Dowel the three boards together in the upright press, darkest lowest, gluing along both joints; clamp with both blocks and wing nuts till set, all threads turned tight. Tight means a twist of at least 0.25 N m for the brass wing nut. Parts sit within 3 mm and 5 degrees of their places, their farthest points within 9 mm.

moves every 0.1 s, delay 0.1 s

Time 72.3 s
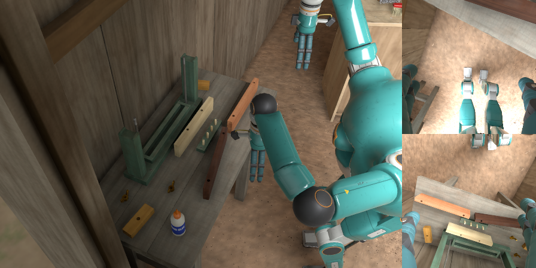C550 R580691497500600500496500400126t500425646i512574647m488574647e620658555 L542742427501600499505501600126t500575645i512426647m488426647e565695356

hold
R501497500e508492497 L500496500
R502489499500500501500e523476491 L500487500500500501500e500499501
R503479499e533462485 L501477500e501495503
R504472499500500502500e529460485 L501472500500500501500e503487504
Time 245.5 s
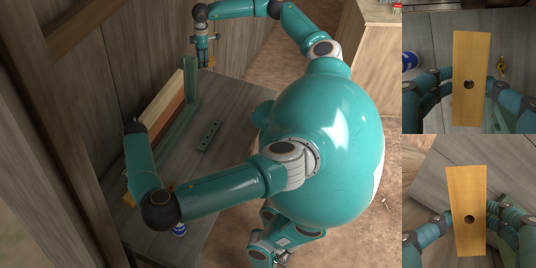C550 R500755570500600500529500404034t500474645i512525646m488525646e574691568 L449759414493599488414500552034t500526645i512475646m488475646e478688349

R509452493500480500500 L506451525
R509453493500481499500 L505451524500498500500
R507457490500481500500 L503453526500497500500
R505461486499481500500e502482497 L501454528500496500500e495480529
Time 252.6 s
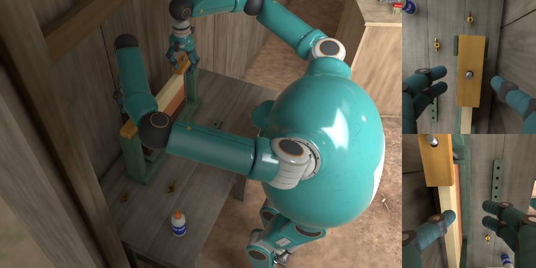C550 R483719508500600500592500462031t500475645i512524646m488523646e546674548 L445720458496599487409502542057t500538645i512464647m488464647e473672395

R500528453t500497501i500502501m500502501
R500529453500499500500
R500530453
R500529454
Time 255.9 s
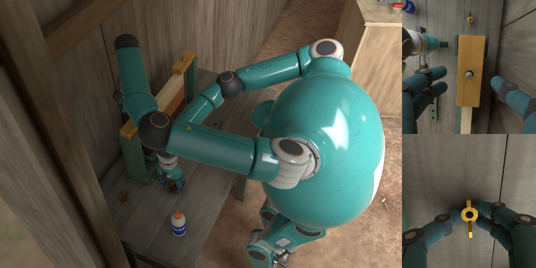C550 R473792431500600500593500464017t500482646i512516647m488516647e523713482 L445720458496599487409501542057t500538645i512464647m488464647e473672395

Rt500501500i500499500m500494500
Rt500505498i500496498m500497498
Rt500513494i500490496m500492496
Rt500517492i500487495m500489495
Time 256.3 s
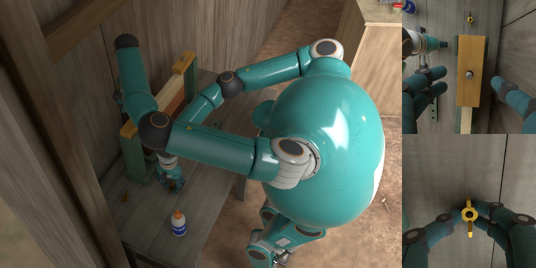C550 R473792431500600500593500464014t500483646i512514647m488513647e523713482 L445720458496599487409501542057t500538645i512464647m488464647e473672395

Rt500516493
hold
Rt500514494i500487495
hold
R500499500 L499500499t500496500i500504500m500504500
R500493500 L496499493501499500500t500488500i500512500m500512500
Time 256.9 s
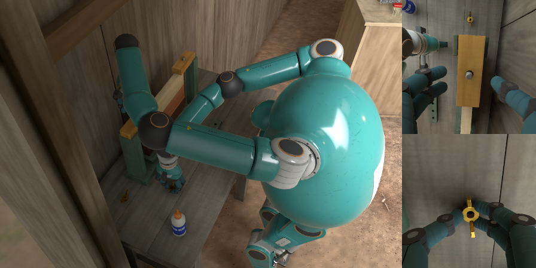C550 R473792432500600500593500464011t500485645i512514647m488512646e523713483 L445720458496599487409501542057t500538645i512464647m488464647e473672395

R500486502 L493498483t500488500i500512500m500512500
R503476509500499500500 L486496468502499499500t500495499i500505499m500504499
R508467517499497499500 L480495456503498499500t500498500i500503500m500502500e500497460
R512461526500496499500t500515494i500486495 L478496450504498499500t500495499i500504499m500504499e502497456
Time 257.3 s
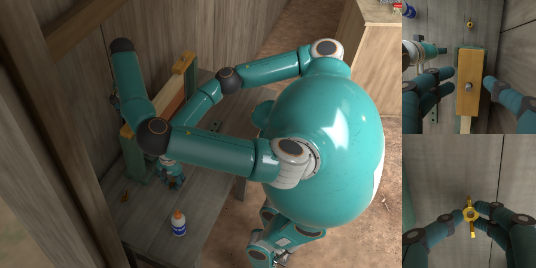C550 R473786433500600500593501464011t500485645i512514647m488512646e522710487 L442719451496599489409501541036t500527645i512474647m488474646e473673388

R515460532500495500500t500517492i500484493m500488495 L479502452504498499500t500486497i500511498m500511498
R516460535500495500500t500519491i500483492m500487494 L482518459504498499500t500498500i500502500m500502500
R516462535500495499500t500520491i500482492m500486494 L487536470503498499500t500503501i500498501
R515461536500496499500 L492547482
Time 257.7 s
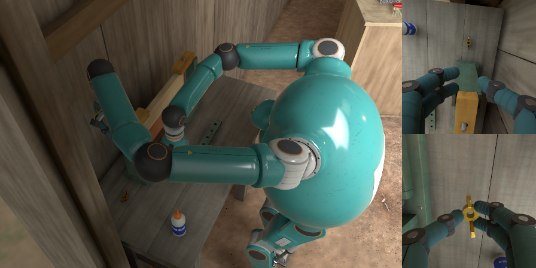C550 R479769446499600500596501471011t500485645i512514646m488512646e522699506 L433721431498600495408500538021t500519643i512480645m488480645e474674370

R515460536500496499500 L497553492501499500500
R516460536500495499500 L500555498501499500500e498521493
R516460535500495499500 L501555498501499499500e499520495
R516460535500495499500 L500555498
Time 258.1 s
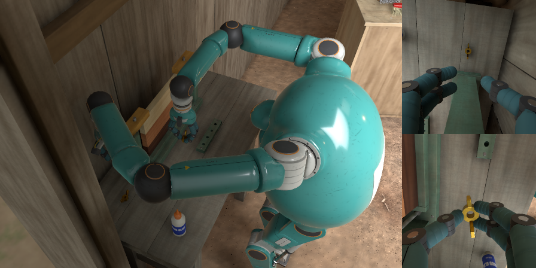C550 R485754460499600499597500476010t500485645i512514646m488511646e527689524 L431740426499600497407500536030t500524645i512476647m488477646e473684364

R516459535500495499500 L499554498502499500500
R516462535500495499500 L500556498
R515461535500495499500 L500553498
R514462537501495499500 L500540499501500500500
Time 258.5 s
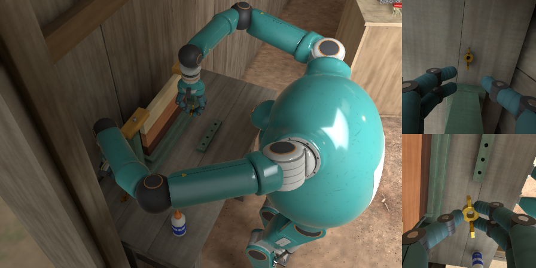C550 R492735477500600499599500484010t500485645i512514646m488511646e536680538 L431767425500600499406500535031t500524645i512476647m488477646e473695363

R511464539501494499500 L500524499
R504470544500493500500 L500511500
R496479548500491500500
R487490550500490499500 L500500500
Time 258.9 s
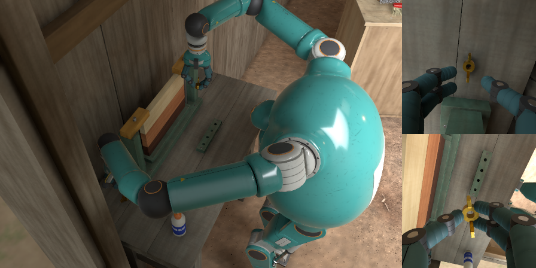C550 R496720494500600500600500493010t500485645i512514646m488511646e547673548 L431779425500600500406500535031t500524645i512476647m488477646e473701364

R480497550500490499500
R477502549500489499500
R477503547501489500500
R481502539501491501500
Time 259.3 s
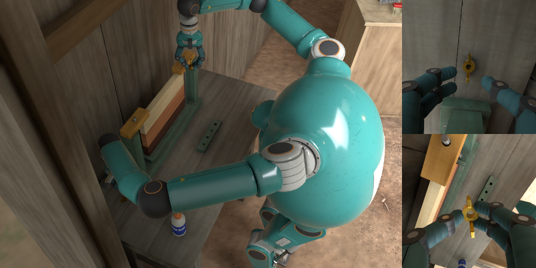C550 R489717516501600499600499509010t500485645i512514646m488511646e551675553 L431779425500600500406500535031t500524645i512476647m488477646e473701364

R486501527501494501500
R493501513500497500500
R498501503500499500500
R500500500
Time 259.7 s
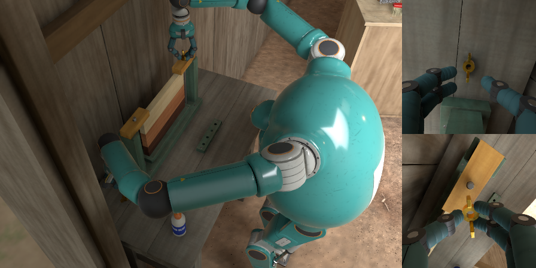C550 R483718528501600500598499518010t500485645i512514646m488511646e551676553 L431779425500600500406500535031t500524645i512476647m488477646e473701364

hold
L500501500
L500505500e500499501
L500511500501501500500
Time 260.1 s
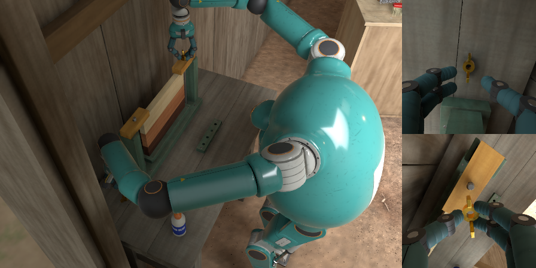C550 R483718528501600500598499518010t500485645i512514646m488511646e551676553 L431779425500600500406500535031t500524645i512476647m488477646e473701364

L500516500501502500500
L500521500500502500500
L500521500
L500519500t500497500i500504500m500503500
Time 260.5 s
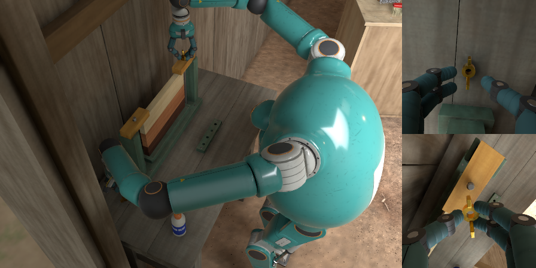C550 R483718528501600500598499518010t500485645i512514646m488511646e551676553 L431786425500600501407500537031t500524645i512476647m488477646e473704365

L500513500t500496501i500505500m500504501
L500508500i500505500
L500504500t500495500i500505500m500505500
Lt500494500i500505500m500506500
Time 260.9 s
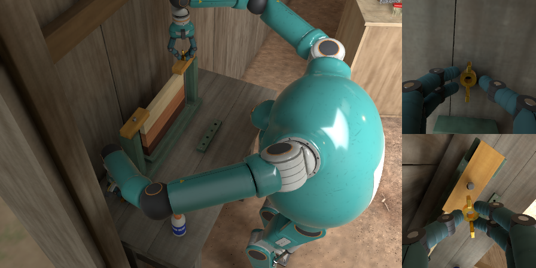C550 R483718528501600500598499518010t500485645i512514646m488511646e551676553 L431792425500600500407500537024t500521646i512480647m488480647e473707367

Lt500494500i500505500m500506500
Lt500495500i500505500m500505500
Lt500498499i500501499m500501499
Lt500491496i500507497m500507497
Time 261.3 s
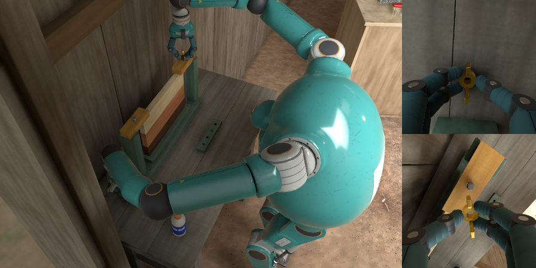C550 R483718528501600500598499518010t500485645i512514646m488511646e551676553 L431792425500600501407500537015t500517646i512484647m488485647e473707367

Lt500483492i500513495m500512495
Ri500481492m500488495 Lt500478489i500517493m500517493
hold
Lt500481491i500517493
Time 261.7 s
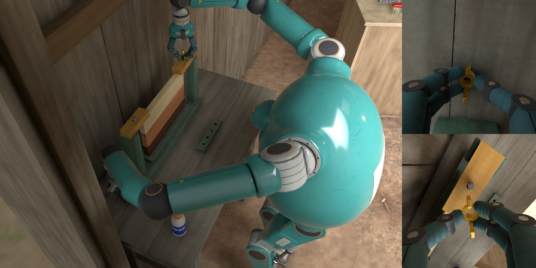C550 R483718528501600500598499518010t500485645i512514646m488511646e551676553 L431792425500600500407500537011t500514645i512485647m488487646e473708367

hold
Lm500515494
L500499500
L500494500
L500487500
L500475500500495500500
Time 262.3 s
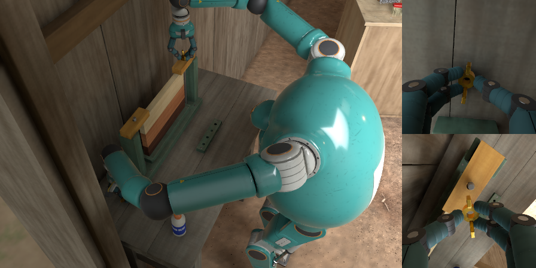C550 R483718528501600500598499518010t500485645i512514646m488511646e551676553 L431792425500600501407500537011t500514645i512485646m488487646e473707366

L500465500500490500500
L500459500500486500500e499476494
L501458501500483499500
L500457501500481499500
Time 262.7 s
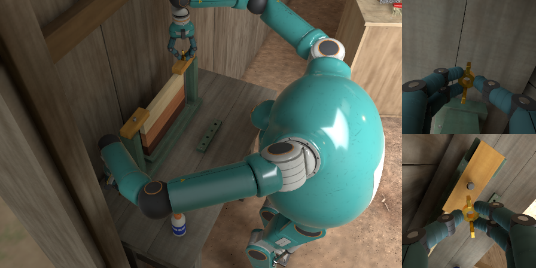C550 R483718528501600500598499518010t500485645i512514646m488511646e551676553 L431780425500600501404499528011t500514645i512485646m488487646e473700364

L501458501500480500500
L501458501500480500500
L501458500500481500500
L500458501500481500500
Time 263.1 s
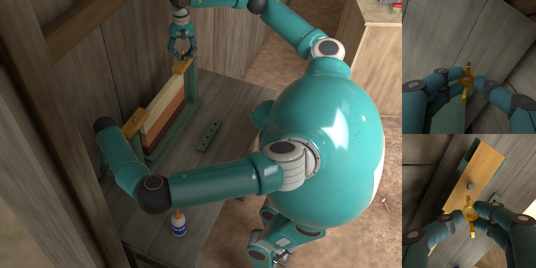C550 R483718528501600500598499518010t500485645i512514646m488511646e551676553 L431759425500600501400500496011t500514645i512485646m488487646e473691362

L500458501500481499500e501479502
L500458501500480499500
L500459501499480500500i500518492
L500460501499481500500
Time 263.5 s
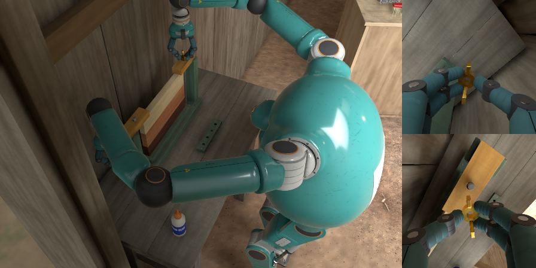C550 R483718528501600500598499518010t500485645i512514646m488511646e551676553 L431741425500600501406500467011t500514645i512485646m488487646e474683362

L501463502500481500500
L502469505500481500500
L503475508500481500500
L503481511500481500500
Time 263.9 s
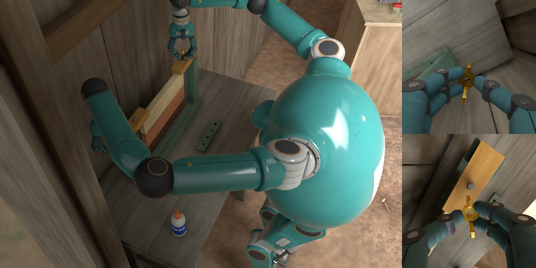C550 R483718528501600500598499518010t500485645i512514646m488511646e551676553 L432725426500600500419500441011t500514645i512485646m488487646e474676364

L504486512500481500500e500490510
L504491513500481500500
L505493514500481500500
L506496515500480500500
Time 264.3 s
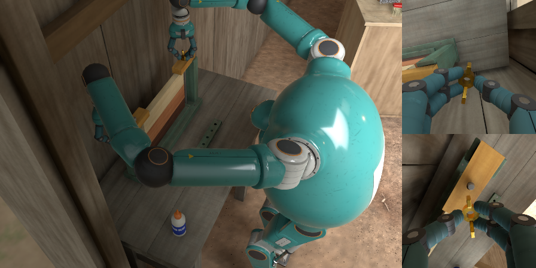C550 R483718528501600500598499518010t500485645i512514646m488511646e551676553 L433718431500600500439500421011t500514645i512485646m488487646e474672368

L506498517500480500500
L506500518500481500500
L506501517500481500500
Ri500480491 L506502518500480500500
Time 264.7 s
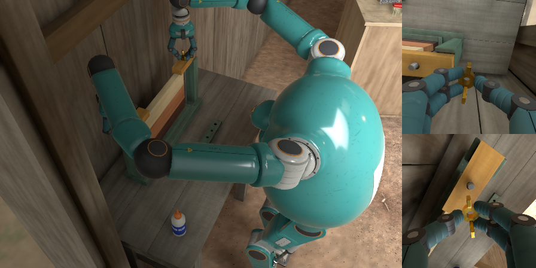C550 R483718528501600500598499518010t500485645i512514646m488511646e551676553 L436717439500600500465500406011t500514645i512485646m488487646e473672374

L506502518500480500500
L506502518500481500500e500496513
L506501517500482500500
L505501513501485500500
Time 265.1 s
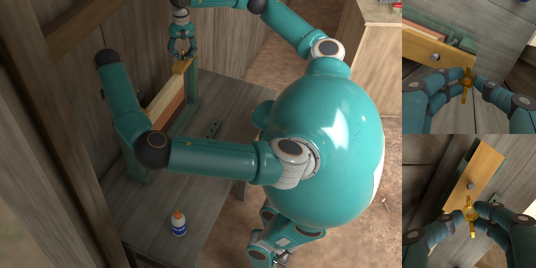C550 R483718528501600500598499518010t500485645i512514646m488511646e551676553 L439718446500600500494500400011t500514645i512485646m488487646e473671380

L503501509501490500500
L501501504500495500500
L500500501
hold
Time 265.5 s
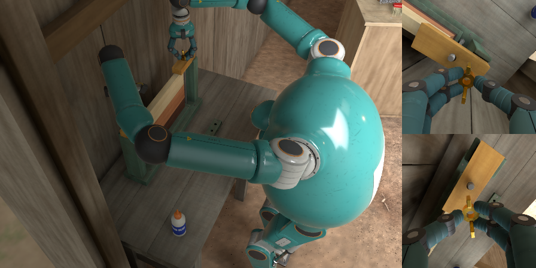C550 R483718528501600500598499518010t500485645i512514646m488511646e551676553 L440719451500600500510500401011t500514645i512485646m488487646e473671383

hold
R499501511502500499500 L504500504501500500500
R498503520503500499500 L508501509503500499500
R498505519503500499500 L511503515504500499500
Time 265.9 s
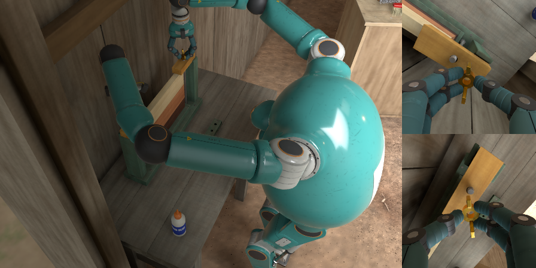C550 R483719531501600502598498518010t500485645i512514646m488511646e551676553 L441719452500600501510501401011t500514645i512485646m488487646e473671383

R499506512 L511504516505500499500
R499503505 L508504510
L503504503502500499500
R500500500
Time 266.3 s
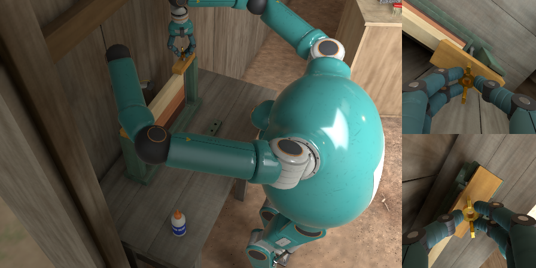C550 R482720536502600503598497518010t500485645i512514646m488511646e551676553 L445720457502600507510507401011t500514645i512485646m488487646e473672383

L500501500
hold
hold
hold
R500502500 L499502500
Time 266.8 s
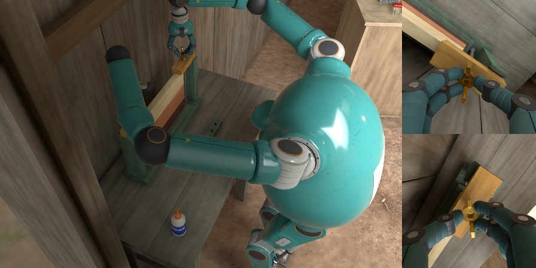C550 R482720536502600504598497518010t500485645i512514646m488511646e551676553 L445721457502600507510507401011t500514645i512485646m488487646e472673383

R500504500 L499504500
R500505500 L499505500
R500504500 L500505500
R500504500 L500505500
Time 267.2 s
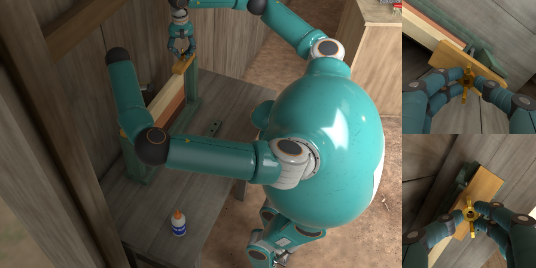C550 R482722536502600503598497518010t500485645i512514646m488511646e551677554 L445722457502600507510507401011t500514645i512485646m488487646e472674383

R500504500 L500505500
R500503500 L500503500
hold
hold
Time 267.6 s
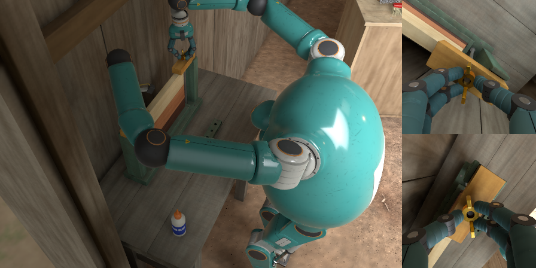C550 R482723536502600504598497518010t500485645i512514646m488511646e552678554 L445723457502600508510507401010t500514645i512485646m488487646e472674383

hold
R499500500t500510496i500489496m500494498 L499503500t500491496i500510496m500507497
Rt500501500i500499500m500499500 Lt500501500i500501500m500501500
Rt500499500i500501500m500501500 L499502500t500501500i500499500m500498500
R499499500t500497500i500502500m500503500 L499501500t500502500i500497500m500497500
Rt500496499i500503499m500504499 Lt500503500i500496500m500496500
R500499500t500492500i500508500m500509500 L500500500t500508500i500492500m500490500
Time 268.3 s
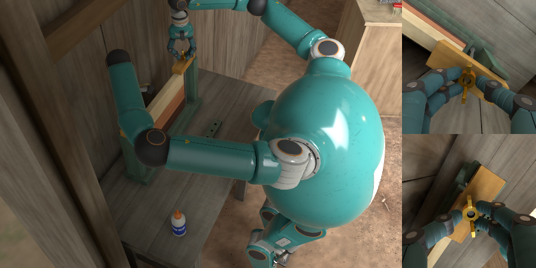C550 R482724536502600503598497518015t500483645i512517647m488514646e551678554 L445724457502600508510507401015t500516645i512483647m488486646e472674383

Rt500486500i500516499m500519500 Lt500515500i500486500m500484500
R501499501i500513500 L500499501i500489500m500487500
R504497503i500507500m500509500 L498497505t500508500
R508495507m500502500 L496495510
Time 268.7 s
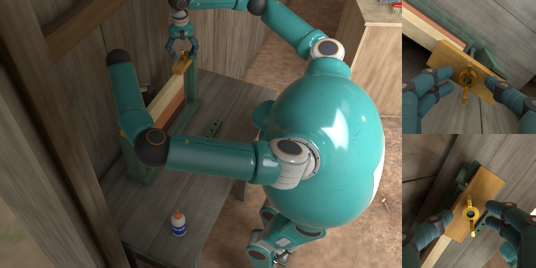C550 R482723536502600504598497518044t500469645i512530646m488531646e552678554 L445723457502600508510507401043t500531645i512471647m488471646e472674383

R508496511 L492496510
R507499513 L489498509
R509501513500498500500 L487500511499499500500
R514500513500496500500 L489500515499497500500
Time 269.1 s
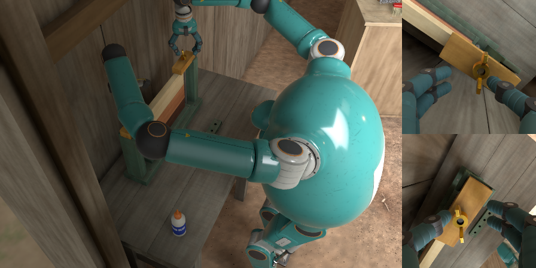C550 R486722541502600504598497519046t500468645i512531647m488531646e555677556 L441722462503600507511507401046t500532645i512469647m488469646e472674389

R518500508500495500500 L495500519500496500500
R519500501500496500500t500502500 L501500520500496501500e504497519
R517501493500496499500 L509501517500497501500t500497500e503496512
R513501487500495499500t500505500 L515500512500497500500t500496500
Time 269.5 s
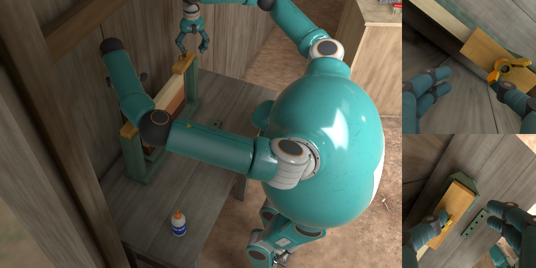C550 R492722543501600504597498524049t500465646i512531647m488531646e562677560 L439722468502600506515506401049t500535645i512469647m488469646e473674398

R506501481499495499500 L519501504500496500500
R499500480499495500500 L520500496500496500500t500496500
R491500482499494500500 L516500488499496500500
R485500486500494500500 L511501482499496499500
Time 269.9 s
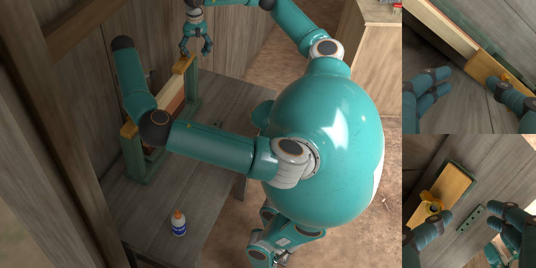C550 R494722537501600503595498531043t500471645i512531647m488531646e563677561 L446722470501600506521506402043t500529645i512469647m488469646e473673397

R480501494500495500500t500497500 L503502479500495499500t500502500
R478501502500495500500 L494502478500495500500t500504500
R481500511500495500500t500494501 L486501483499496500500t500505501
R487500517500496500500 L480501488499496500500t500505501
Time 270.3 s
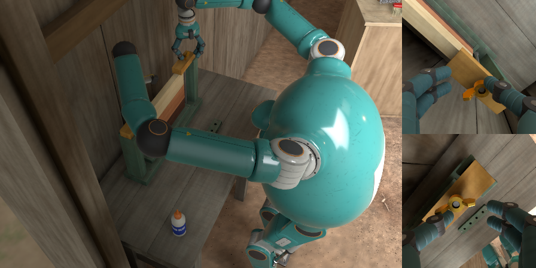C550 R487722535501600503592498539043t500471645i512531647m488531646e556678557 L447722462501600505527505404043t500529645i512469647m488469646e473673389

R495500521500496500500t500495501 L478501497500496500500t500504501
R502501521500496500500 L479501505500496500500
R510501518500496500500 L484500513499497500500
R516500513499496500500t500501499 L490500518499497500500t500499499
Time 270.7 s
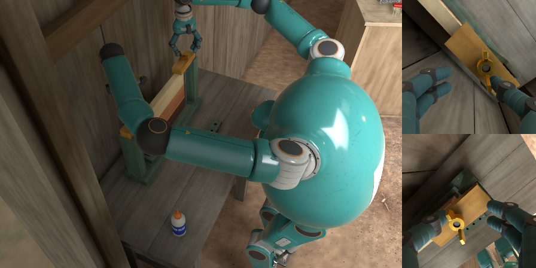C550 R485722543501600503589498545050t500464646i512531647m488531646e556678557 L439723462502600505533504406049t500535646i512469647m488469646e473674391

R519500505499495500500t500503499 L499500520500496501500t500497499
R518501497500495500500t500505499 L506500518500496501500t500495499e504496515
R515501489500496500500t500507499 L513500514500497500500t500494499
R511500482499495500500t500507499 L519500509500497500500t500494499
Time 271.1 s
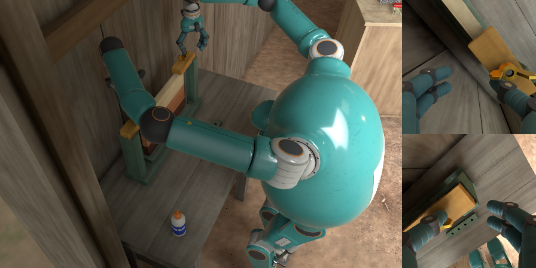C550 R492722545500600503587498550051t500463646i512531647m488531646e563678561 L437723468501600504537503407050t500536646i512469647m488469646e474674400

R503500480499495500500 L521501499499496500500
R495500480500495499500 L519500491499496500500
R487501483500494499500 L513501484500496500500
R481501489499494500500t500498501 L506501479500496499500t500502501
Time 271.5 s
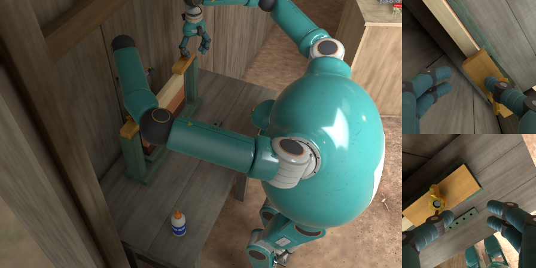C550 R494722539500600502584498555042t500472644i512531647m488531646e562678561 L445723470500600503541503409042t500528644i512469647m488469646e474673398

R479500497499495500500t500496501 L497501478500496499500t500504501
R479500505500495500500t500494502 L489501481499496500500t500505501
R483500513500495500500t500493502 L482501487499496500500t500505501
R489501518500496500500t500494501 L478501493499496500500t500504501
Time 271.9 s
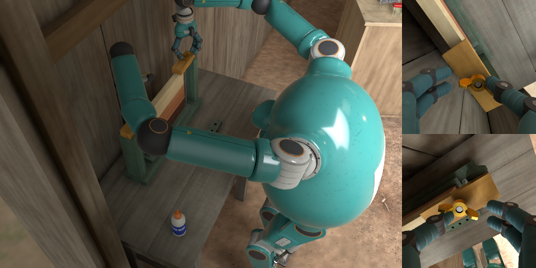C550 R485722538501600501578499562044t500470645i512531647m488531646e556678557 L444723461500600503547502412044t500531645i512469647m488469646e473673390

R498501520500496500500t500497500 L479501502500496500500
R506501520500496501500 L482500510500496500500
R513500516500496501500 L488500516500496500500
R517500510500496500500t500503500 L495500520499497501500t500497499
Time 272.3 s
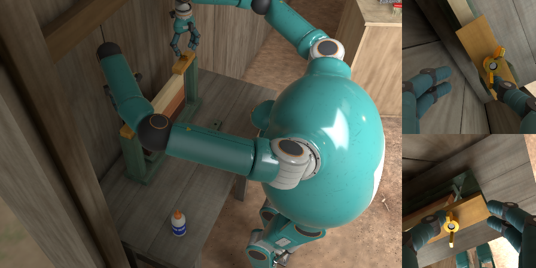C550 R484722545500600501574499567050t500464646i512531647m488531646e556679557 L437723461501600502552501415049t500536646i512469647m488469646e473674394

R518501501500495500500t500505499 L503500519499497501500t500496499
R517501493500495500500t500506499 L510500517500496500500t500494499e503496511
R514501485499495499500t500507499e508497504 L518500511500496500500
R508500481499495499500 L521499503500496500500
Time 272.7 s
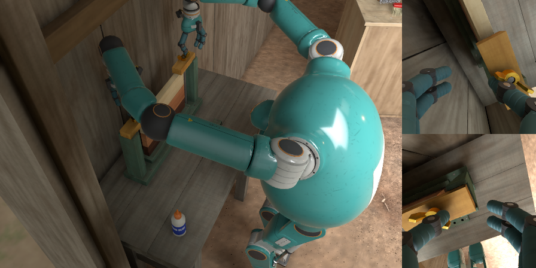C550 R492723546499600501570499572047t500466645i512531647m488531646e563679561 L438724469501600501557500418047t500533645i512469647m488469646e474673403

R499499479499495500500 L520499495500496500500
R490501480500495500500 L516502486499496500500
R483501486500494500500t500497501 L508502481499496500500
R479500492500494500500t500495501 L500500479500496500500t500503501
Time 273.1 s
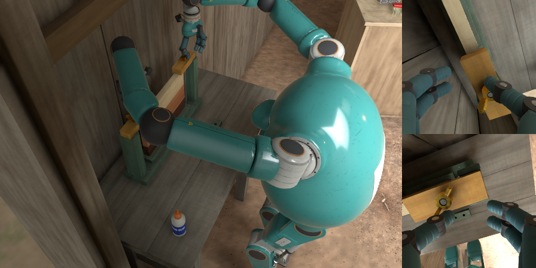C550 R491723539500600501565499576041t500473645i512531647m488531646e561678560 L445723467500600500562500421042t500528645i512469647m488469646e474672397

R479500500499495500500t500494501 L492500480500496499500t500504501
R480500508499496500500t500493501 L485501483500496499500t500504501
R486500516500496500500 L480501490499496500500t500504500
R492501516500496500500t500499500i500496500m500496500 L482501497499497500500t500500499i500504500m500503501
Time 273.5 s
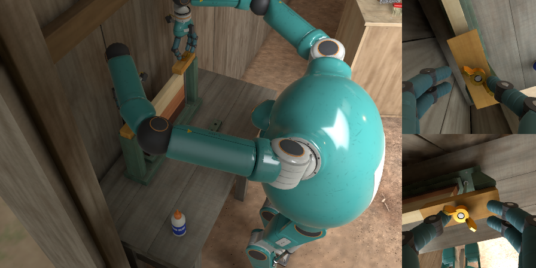C550 R483723540500600500559500581047t500467646i512531647m488531646e554679556 L442724459501600500566500425046t500533646i512469647m488469646e473672391

R498501497t500501500i500495500 L503501499t500499500i500505500m500504501
R501502477t500501500i500495500m500496500 L523502497t500499500i500505500m500505500
R502501477i500495500m500496500 L521501496500500501500i500505500m500506500
Ri500496500m500496500 Lt500496499i500502499m500503499
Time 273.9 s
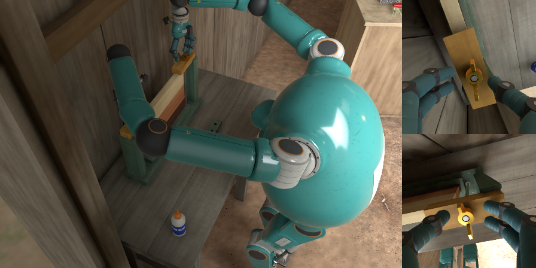C550 R482723539500600500556500583044t500466646i512527647m488528646e553679555 L443724458501600499568499427043t500533646i512473647m488473647e473673389

R500500500500500500500t500503499i500498499m500499500 Lt500488497i500507498m500507498
R500501501t500511498i500494499m500494499 Lt500495500i500501500m500502500
Rt500505500i500499500m500498500 Lt500497501i500500501
Rt500504501 Lt500500501i500500501m500500501
